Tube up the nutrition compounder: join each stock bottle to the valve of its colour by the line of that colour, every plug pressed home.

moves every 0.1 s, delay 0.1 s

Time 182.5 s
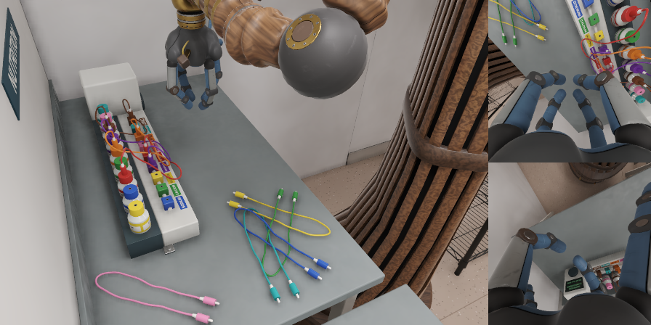C539 R488612543500600500430500429026t500478662i644500659m500523663r354500657e572551605 L476612453499600500425499434028t500523679i524500679m500476679r476500679e530545363

L502500500
hold
hold
Rt500499500
Rt500489508i498500501m500510507r505500504
Rt500467517i486500510m500533517r516500512
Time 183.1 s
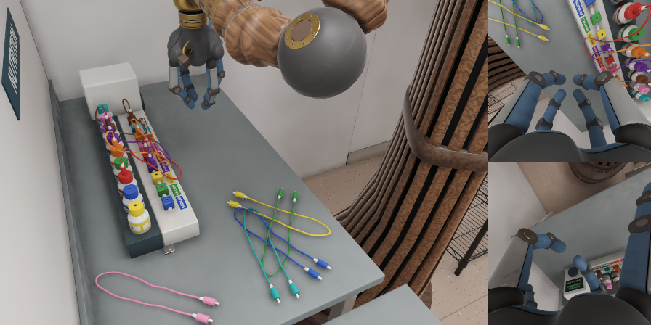C539 R488612543500600500430500429026t500478663i644500659m500523663r354500657e572551605 L477612453500600500424500435028t500523679i524500679m500476679r476500679e530545363

Rt500437519i476500515m500567518r528500518
Rt500432509i478500512m500572509r530500517
Rt500449499i481500508r522500511
Rt500473495i489500504m500528495
Rt500489497i494500502
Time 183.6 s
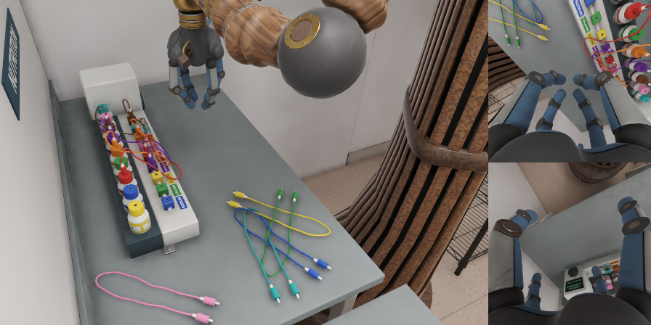C539 R488612543500600500430500429178t500401682i616500677m500598682r386500677e572551605 L477612453500600500424500435028t500523679i524500679m500476679r476500679e529545363

hold
hold
Lt500501500i501500500m500499501r499500500
Lt500515505i521500506m500486505r479500506
Lt500544508i552500508m500457508r448500509
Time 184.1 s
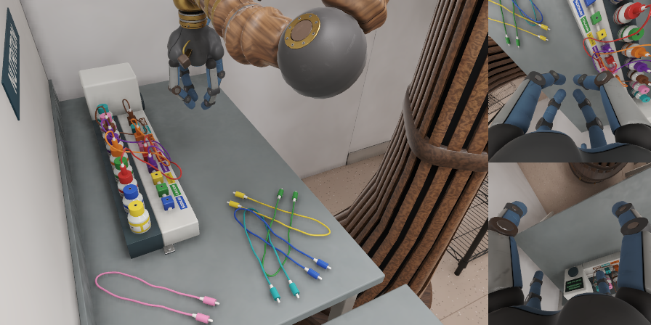C539 R488612543500600500430500429196t500390679i610500679m500610679r390500679e572551605 L477612453500600500424500435030t500524679i525500679m500475679r475500679e529545363

Lt500564505i596500493m500431503r404500493
Lt500564496i598500475m500430495r402500475
Lt500545491i568500473m500452491
Lt500525492m500477493
Li513500490r487500490
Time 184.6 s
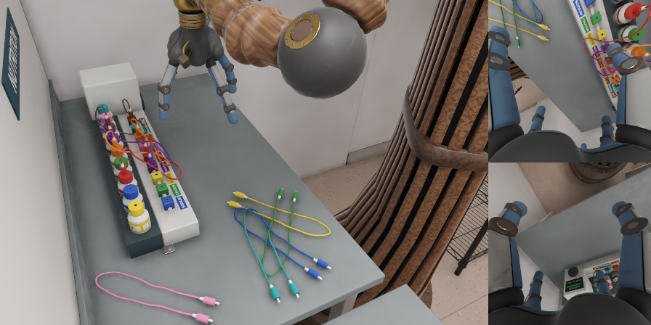C539 R488612543500600500430500429196t500390679i610500679m500610679r390500679e572551605 L477612453500600500424500435191t500605681i637500665m500395680r364500665e529545363

Li507500494r493500494
Lt500501500
Lt500498501
hold
Rt500506500i495500500m500495500r505500500 Lt500492500m500505500
Rt500511500i490500500m500490500r511500500 Lt500488500m500511500
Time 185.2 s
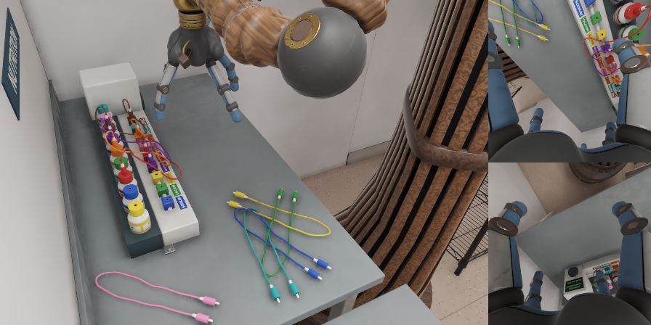C539 R488612543500600500430500429196t500390679i609500679m500609679r390500679e572551605 L477612453500600500424500435195t500610679i646500657m500391679r354500657e529545363

Rt500512500i489500500m500488500r511500500 Lt500489500m500512500
Rt500509500i490500500m500489500r510500500 Lt500491500m500512500
Rt500506500i490500500m500489500r511500500 Lt500494500m500512500
Rt500505500i490500500m500489500r511500500 Lt500495500m500512500
Rt500505500i490500500m500489500r510500500 Lt500495500m500512500
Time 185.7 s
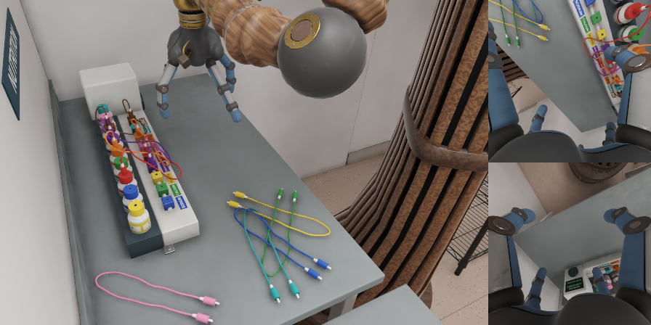C539 R488612543500600500430500429166t500406679i593500679m500592679r408500679e572551605 L477612453500600500424500435164t500594679i646500657m500410679r354500657e529545363

Rt500507500i490500500m500489500r511500500 Lt500493500m500512500
Rt500507500i489500500m500489500r511500500 Lt500492500m500512500
Rt500508500i489500500m500489500r511500500 Lt500492500m500512500
Rt500508500i489500500m500489500r511500500 Lt500492500m500512500
Rt500509500i489500500m500488500r511500500 Lt500492500m500512500
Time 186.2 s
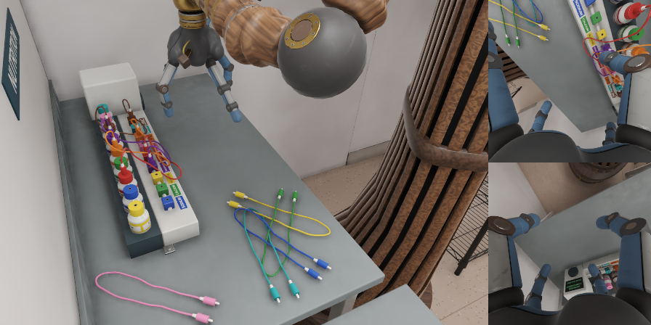C539 R488612543500600500430500429139t500417679i577500679m500575679r424500679e572551605 L477612453500600500424500435135t500583679i646500657m500428679r354500657e529545363

Rt500509500i489500500m500488500r511500500 Lt500491500m500512500
Rt500509500i488500500m500488500r512500500 Lt500491500m500512500
Rt500509500i488500500m500488500r512500500 Lt500491500m500512500
Rt500511500i488500500m500488500r512500500 Lt500489500m500512500
Rt500512500i487500500m500487500r513500500 Lt500488499m500512497
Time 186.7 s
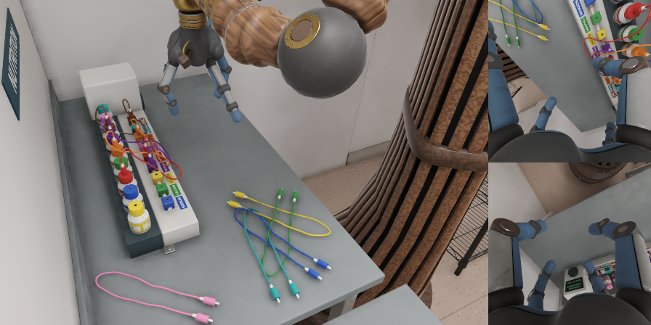C539 R488612543500600500430500429107t500431679i560500679m500557679r441500679e572551605 L477612453500600500424500435104t500569679i646500657m500446679r354500657e529545363

Rt500512500i487500500m500487500r513500500 Lt500488499m500512492
Rt500512500i487500500m500487500r513500500 Lt500488500m500511490
Rt500513500i487500500m500487500r513500500 Lt500489500m500511487
Rt500513499i486500499m500487499r514500499 Lt500489498m500512491
Rt500513499i486500499m500487499r514500499 Lt500488492m500511495
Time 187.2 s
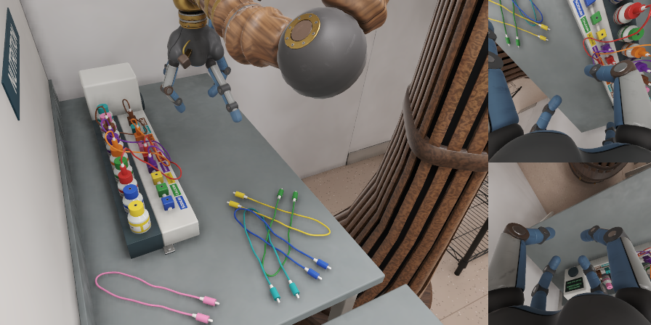C539 R488612543500600500430500429068t500451679i541500680m500538679r460500680e572551605 L477612453500600500424500435066t500550679i646500657m500465666r354500657e529545363

Rt500512500i487500500m500487500r513500500 Lt500489490m500510498
Rt500511500i490500500m500495500r505500500 Lt500490489
Rt500511501i494500500m500495500r506500500 Lt500488491
Rt500512500i496500499 Lt500490494
Rt500503498i492500497m500491497r509500497 Lt500493497
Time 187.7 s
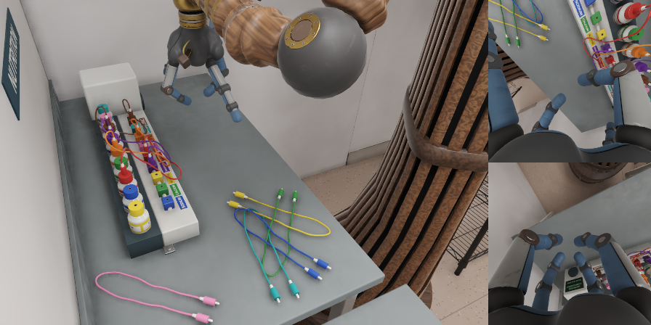C539 R488612543500600500430500429037t500469679i525500679m500526679r474500679e572551605 L477612453500600500424500435036t500531664i646500657m500476663r354500657e529545363

Rt500502500i499500500m500499500r501500500 Lt500495499
Rt500502499i498500499m500498499r503500499 Lt500501501
Rt500510497i490500495m500490495r511500495 Lt500503499i498500502m500505497r501500502
Rt500501501i502500501m500502501r498500501 Lt500498500i501500500m500500501r499500500
Rt500501500i499500500m500499500r501500500 Lt500495498i499500501m500503498r501500502
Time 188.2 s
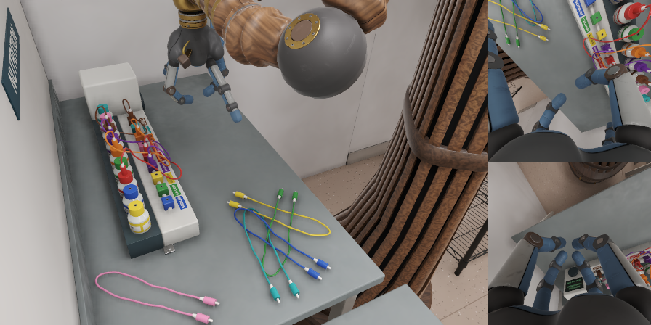C539 R488612543500600500430500429019t500479677i517500676m500517676r483500676e572551605 L477612453500600500424500435031t500528662i645500658m500478661r354500657e529545363

Rt500497502i507500503m500507503r492500503 Lt500491496i494500505m500508495r505500505
Lt500489493i492500507m500515489r508500507
Lt500501502i505500496m500496503r499500499
Li509500492
Li507500493r495500496
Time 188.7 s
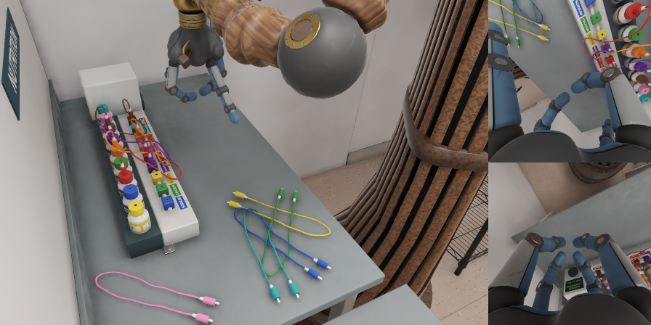C539 R488612543500600500430500429028t500476679i523500678m500523678r476500679e572551605 L477612453500600500424500435016t500520660i641500662m500484658r359500662e529545363

Li504500496r496500496
Li504500496
Li505500496
Lr499500499
B500500502
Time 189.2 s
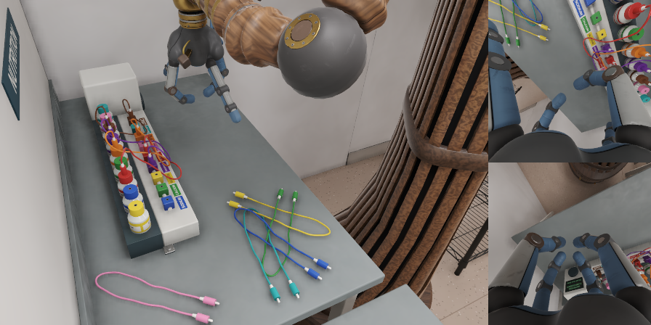C539 R488612543500600500430500429028t500476679i523500678m500523679r476500679e572551605 L477612453500600500424500435027t500524663i645500659m500477663r354500657e529545363

Li501500499 B500498509
B501496521
B502494533
B503492543
B503491552
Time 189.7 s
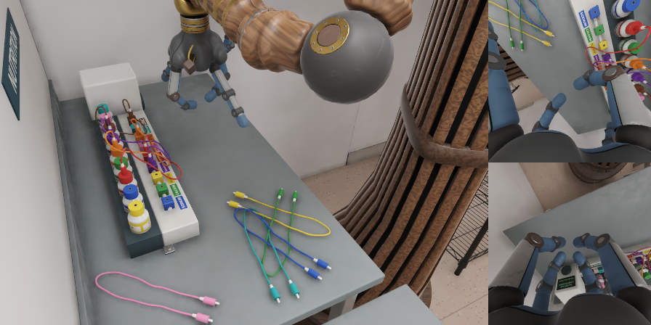C539 R484612535500600500435500424028t500476679i523500678m500523679r476500679e564551604 L479612445500600500429500430027t500524663i646500657m500477663r354500657e536545360

B503490560
B504488567
B504487572
B505487576
B505486578
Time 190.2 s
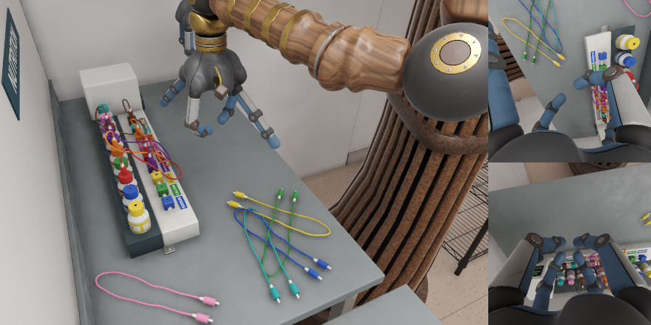C539 R473612507500600500456500410028t500476679i523500678m500523679r476500679e536551594 L490612418500600500448500414027t500524663i646500657m500477663r354500657e565545350

B505486578
B504487576
B504488572
B504488567
B504489560
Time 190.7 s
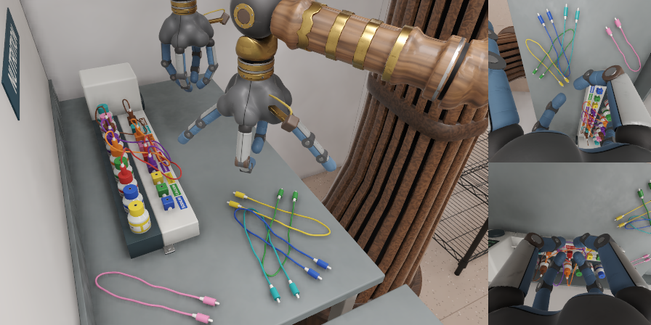C539 R469612473500600500483500401028t500476679i523500678m500523679r476500679e504551574 L511612392500600500475500403027t500524663i646500657m500477663r354500657e603545348

B503491551
B502493542
B501495532
B501496520
B501498508
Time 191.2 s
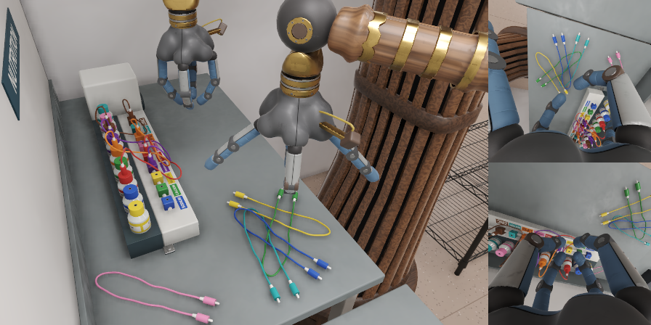C539 R472612453500600500500500400028t500476679i523500678m500523679r476500679e488551557 L526612381500600500491500400027t500524663i646500657m500477663r354500657e626545353

hold
hold
L495506497500501500500
L489514492500502500500m500501500
L479527485500503500500t500499500
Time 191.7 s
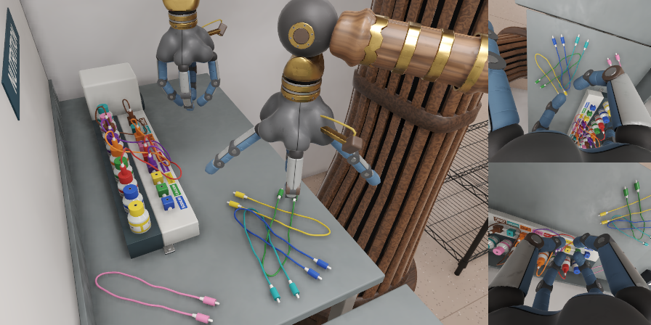C539 R472612452500600500500500400028t500476679i523500678m500523679r476500679e487551555 L525614379500600500490500400028t500524663i646500657m500477663r354500657e627545353

L470538478500505501500
L463546473500506501500
L460549470499506501500
L460549471499506501500
L463547472499506502500
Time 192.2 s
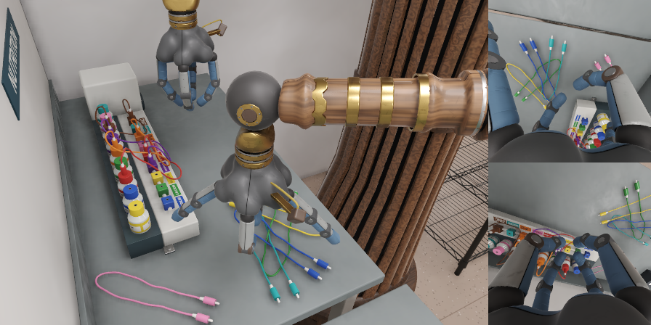C539 R471612452500600500500500400028t500476679i523500678m500523679r476500679e487551555 L507637365502600501481501402026t500523663i646500657m500477663r354500657e610545354

L466543475499506502500
L470537478498505502500
L479526485498503502500
L489514491499502502500
L496505496
